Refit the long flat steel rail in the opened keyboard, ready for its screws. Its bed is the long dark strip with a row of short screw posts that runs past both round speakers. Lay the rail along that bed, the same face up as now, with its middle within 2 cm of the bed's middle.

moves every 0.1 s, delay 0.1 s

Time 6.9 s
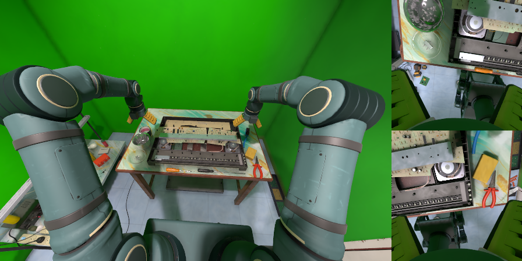C546 R571626379500600500600500494087e571540303 L431618376500600500600500494087e430533300

hold
L502501501500501500500
L505502502500504500497
L512504504499509499500
L518505506499513499495
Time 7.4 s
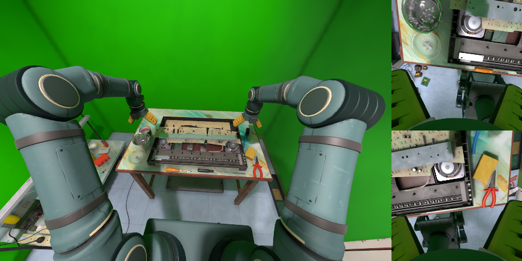C546 R571626379500600500600500494087e571540303 L434619377500600500599500488084e431534301

L526509509499516499500
L533511512499518499496
L538513513499520499500
L539514514499519499496
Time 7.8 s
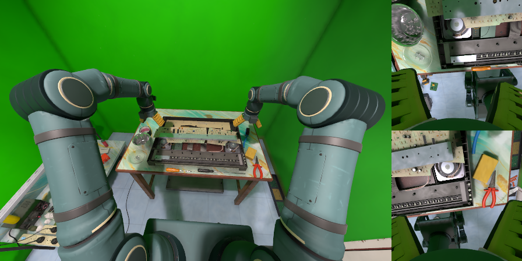C546 R571626379500600500600500494087e571540303 L446623382501600498593498463078e435538307

L539516514499519498500
L540516514499519498496
L541517514499519499500
L540517514499519499495
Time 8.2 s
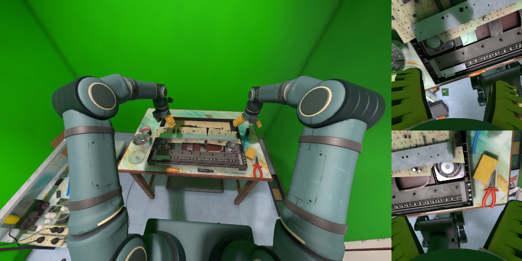C546 R571626379500600500600500494087e571540303 L463629387502600495580495440072e441545316

L539519513499519498500
L538520513499519498496
L538521513499519499500
L538522514499519499495
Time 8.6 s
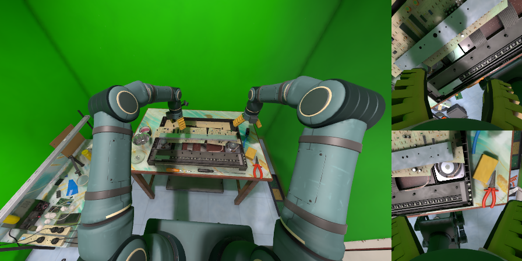C546 R571626379500600500600500494087e571540303 L476636392503600493563493423065e447553322

L537523513499519499500
L535525512499519498495
L533527511499519498500
L531528511499519498497
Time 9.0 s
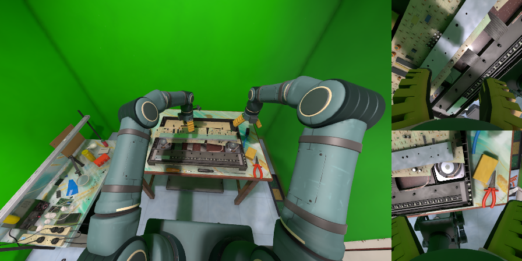C546 R571626379500600500600500494087e571540303 L491646398503599490540490409058e457566329

L526526510499519499500
L522524508499519499497
L517521505499519499500
L512519504499518499500
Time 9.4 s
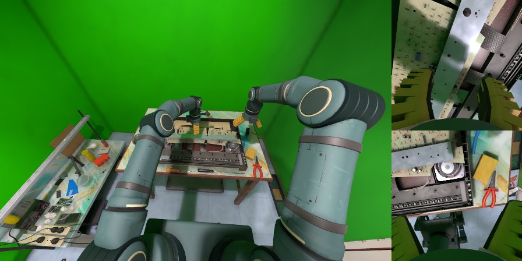C546 R571626379500600500600500494087e571540303 L502656401501599488514488402054e467581333

L507514503500515499500
L504509502500510499500
L502504501500505499500
hold
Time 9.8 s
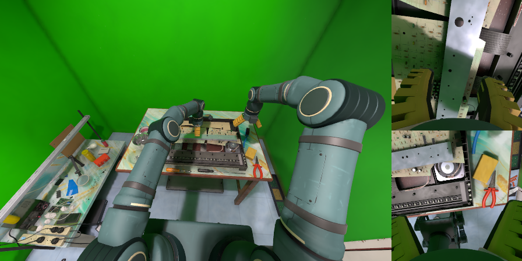C546 R571626379500600500600500494087e571540303 L504661402500599487495487401054e472590334

hold
L500500500500500500500
hold
L500503499
L500508499
L499514498
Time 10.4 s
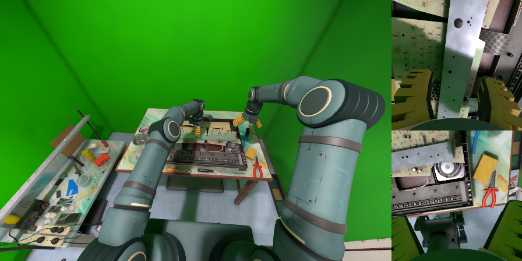C546 R571626379500600500600500494087e571540303 L505662402500599487494487401054e472591334

L499519498
L499520497
L500517498
L500513498
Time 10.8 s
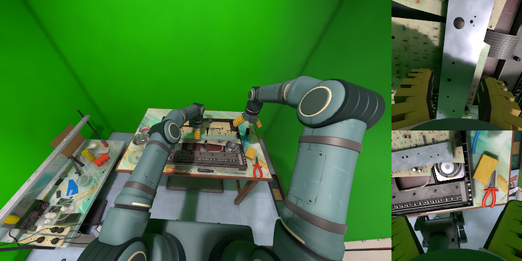C546 R571626379500600500600500494087e571540303 L504670401500599486494486401054e472595334

L500508499
L500504499
hold
hold
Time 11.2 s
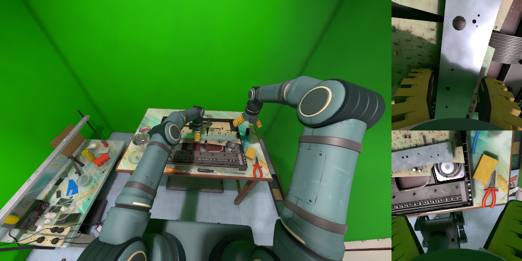C546 R571626379500600500600500494087e571540303 L504673401500599486494487401054e472596334

L500500501500500500460
L500500501500500500460
L500500500500500500460
hold
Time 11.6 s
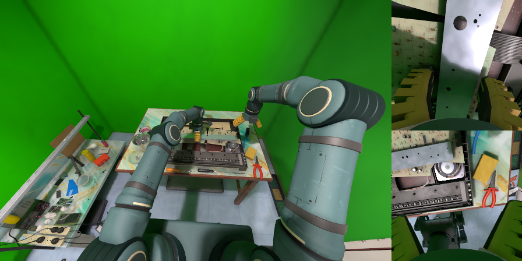C546 R571626379500600500600500494087e571540303 L504673401500599486494487401045e472596334

L500500500500500500460
L500501500500500500490
L500501500500500500490
L500501500500500500490
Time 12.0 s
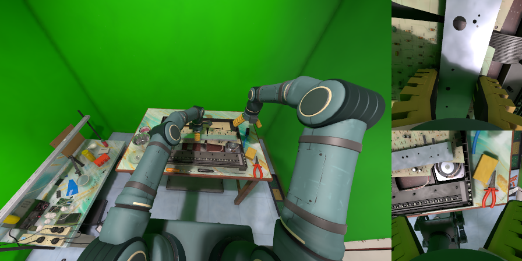C546 R571626379500600500600500494087e571540303 L504672401500599487494487401043e472596334

L500501500500500500490
hold
hold
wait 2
L500498500
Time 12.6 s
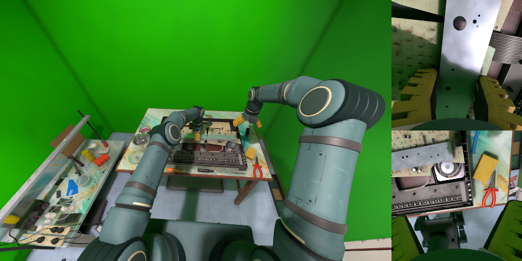C546 R571626379500600500600500494087e571540303 L504672401500599487494487401043e472596334

L500495500
L500487501
L500479501
L500473495501500500500
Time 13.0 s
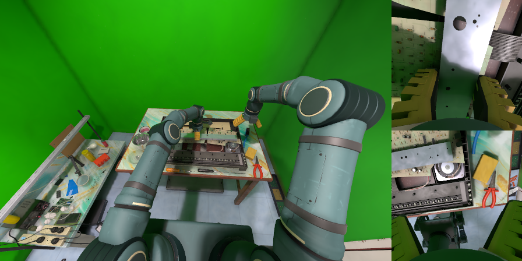C546 R571626379500600500600500494087e571540303 L504669401500599487494487401042e472594334

L500473485502500500500
L499479474503500500500
L498489463504500500500
L498501458504500500500
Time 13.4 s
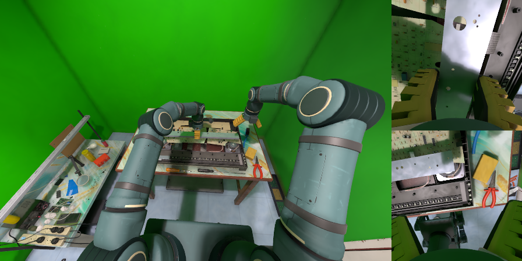C546 R571626379500600500600500494087e571540303 L504661391500600491495491401042e465574331

L498508456504501500500
L499516458504501500500
L499521463504500500500e498486494
L499524472503500500500
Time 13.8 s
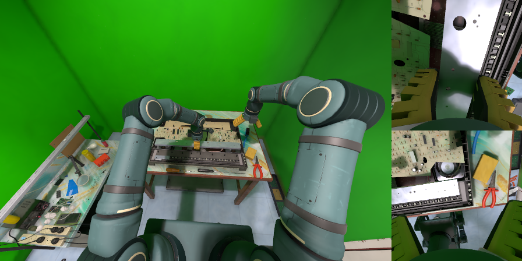C546 R571626379500600500600500494087e571540303 L503665376500600497494497400042e462564328

L499524482502500500500
L500519491
L501512496
L500505499
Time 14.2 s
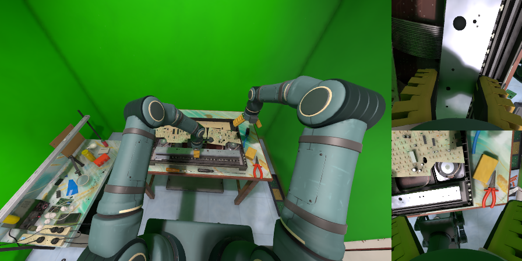C546 R571626379500600500600500494087e571540303 L503674370500600499494499400042e463564328

hold
hold
hold
L500501500
L501505500
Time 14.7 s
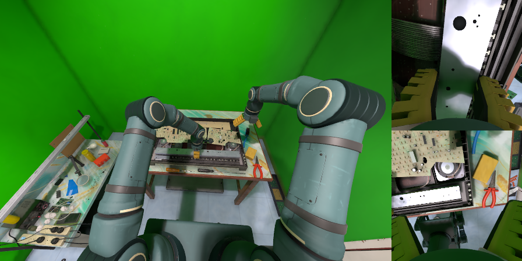C546 R571626379500600500600500494087e571540303 L503675369500600499494499400042e463564328

L501507500
L500507500501500500500
L500505500
L500503499
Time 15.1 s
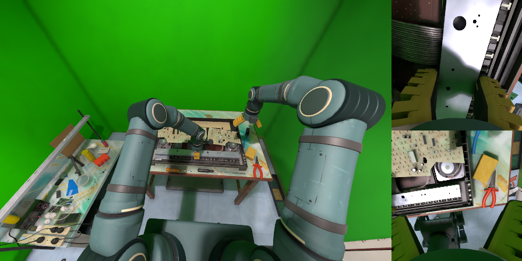C546 R571626379500600500600500494087e571540303 L503679369500600500494500400042e464566329

L500501500
hold
hold
L500501500500500500510
L500501500500500500503
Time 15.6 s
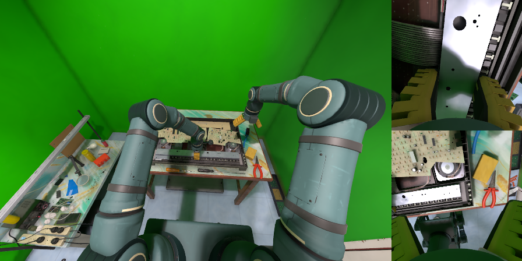C546 R571626379500600500600500494087e571540303 L503679369500600500494500400042e464567329

L500501500500500500511
hold
L500497500500500500504
L500490501
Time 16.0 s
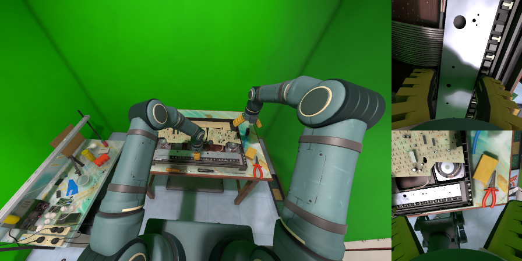C546 R571626379500600500600500494087e571540303 L503679369500600500494500400044e464567329

L500480500500500500537
L500466498
L500458497500500500516
L500455496
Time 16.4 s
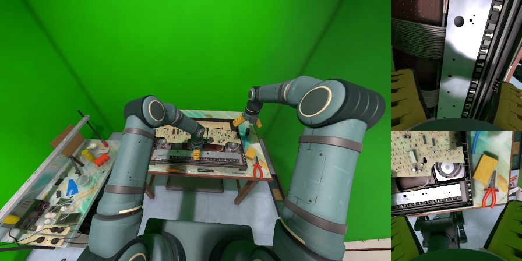C546 R571626379500600500600500494087e571540303 L503669369500600500494500400084e462558325

L500461495
L500472495
L499485497
hold
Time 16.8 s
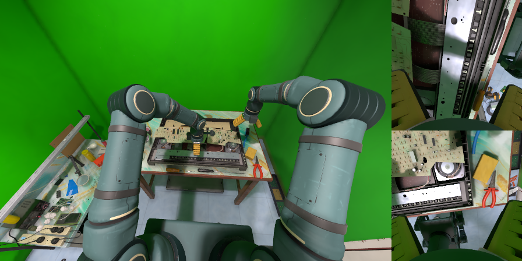C546 R571626379500600500600500494087e571540303 L503656367500600500494500400087e459551321

L500499500
hold
hold
hold
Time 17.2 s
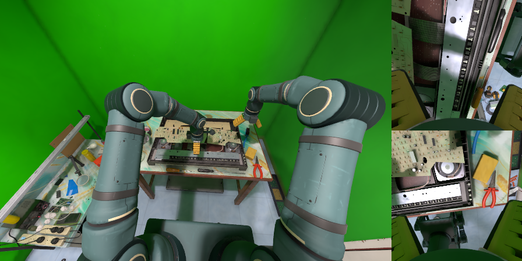C546 R571626379500600500600500494087e571540303 L503654367500600500494500400087e459550321

hold
hold
hold
hold
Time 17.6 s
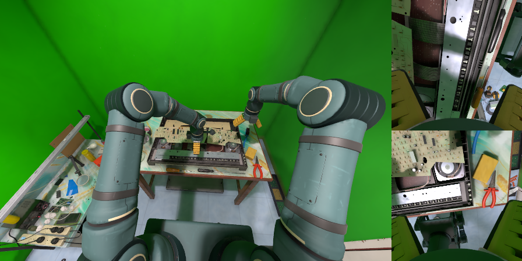C546 R571626379500600500600500494087e571540303 L503654367500600500494500400087e459550321

hold
hold
hold
hold
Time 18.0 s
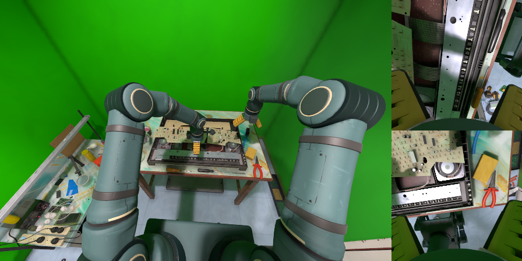C546 R571626379500600500600500494087e571540303 L503654367500600500494500400087e459550321

done
